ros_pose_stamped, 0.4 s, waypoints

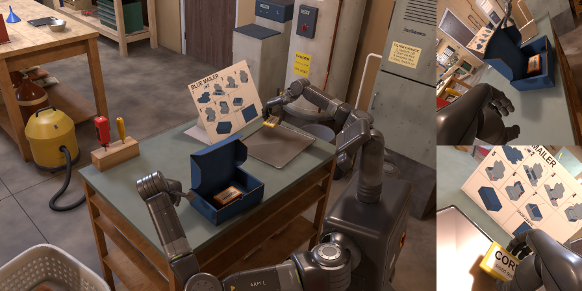R 633 -539 946, 2 1 -100, 100 8 2, 54, tips 16 11 124, 20 80 125, 4 80 125, -13 79 122, -28 76 109. L 567 244 1008, 9 -8 -99, -35 93 -11, 24, tips 15 -27 125, 21 -66 126, 4 -66 126, -13 -67 122, -28 -69 109. Base. Camera -87 936 1874, 48 -68 -55, -81 -58 2
right_pose: {position: {x: 0.6328, y: -0.5392, z: 0.9460}, orientation: {x: 0.679, y: 0.734, z: 0.009, w: 0.006}}
right_gripper: {position: 0.0536}
right_thumb: {thumb_x: 0.0156, thumb_y: 0.0114, thumb_z: 0.1243}
right_index: {index_x: 0.0204, index_y: 0.0800, index_z: 0.1251}
right_middle: {middle_x: 0.0039, middle_y: 0.0799, middle_z: 0.1251}
right_ring: {ring_x: -0.0130, ring_y: 0.0787, ring_z: 0.1215}
right_little: {little_x: -0.0276, little_y: 0.0762, little_z: 0.1087}
left_pose: {position: {x: 0.5666, y: 0.2440, z: 1.0079}, orientation: {x: -0.180, y: 0.982, z: -0.048, w: 0.038}}
left_gripper: {position: 0.0240}
left_thumb: {thumb_x: 0.0153, thumb_y: -0.0269, thumb_z: 0.1249}
left_index: {index_x: 0.0206, index_y: -0.0659, index_z: 0.1256}
left_middle: {middle_x: 0.0041, middle_y: -0.0660, middle_z: 0.1256}
left_ring: {ring_x: -0.0126, ring_y: -0.0668, ring_z: 0.1219}
left_little: {little_x: -0.0280, little_y: -0.0695, little_z: 0.1092}
base: {forward: 0.0000, left: 0.0000, turn_left: 0.000}

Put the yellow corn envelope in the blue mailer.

right_pose: {position: {x: 0.6216, y: -0.5202, z: 0.9484}, orientation: {x: 0.682, y: 0.731, z: 0.009, w: 0.006}}
right_gripper: {position: 0.0386}
right_thumb: {thumb_x: 0.0146, thumb_y: 0.0254, thumb_z: 0.1233}
right_index: {index_x: 0.0207, index_y: 0.0745, index_z: 0.1250}
right_middle: {middle_x: 0.0041, middle_y: 0.0765, middle_z: 0.1248}
right_ring: {ring_x: -0.0121, ring_y: 0.0777, ring_z: 0.1215}
right_little: {little_x: -0.0276, little_y: 0.0756, little_z: 0.1087}
left_pose: {position: {x: 0.5659, y: 0.2440, z: 1.0081}, orientation: {x: -0.179, y: 0.982, z: -0.048, w: 0.038}}
left_gripper: {position: 0.0242}
left_thumb: {thumb_x: 0.0152, thumb_y: -0.0270, thumb_z: 0.1250}
left_middle: {middle_x: 0.0040, middle_y: -0.0668, middle_z: 0.1258}
left_little: {little_x: -0.0279, little_y: -0.0693, little_z: 0.1092}
base: {forward: 0.0001, left: 0.0000, turn_left: 0.000}
